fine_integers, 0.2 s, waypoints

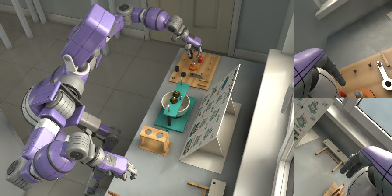R 405 -432 253, 0 0 -100, 100 9 0, 69, tips 15 5 124, 24 89 126, 6 89 126, -10 40 66. L 577 413 93, 0 0 -100, -100 -7 0, 14, tips 15 -26 125, 15 -67 126, 6 -44 74, -10 -40 66. Base. Camera 696 -944 1287, -20 63 -75, 98 20 -8
40507,-43246,25312,-21152,-23197,-41,6914,1497,454,12443,2379,8866,12575,609,8870,12577,-980,4003,6609,57734,41281,9349,-22970,21413,-32,1408,1506,-2638,12470,1513,-6731,12556,622,-4361,7414,-978,-4019,6604,0,0,0

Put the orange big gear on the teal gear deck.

40504,-43232,25297,-21150,-23198,-40,6919,1503,419,12442,2376,8884,12574,606,8889,12579,-979,4003,6620,57754,40615,8350,-22969,21412,-33,1406,1493,-2643,12472,1495,-6692,12552,584,-4308,7456,-976,-4018,6614,1,-1,0
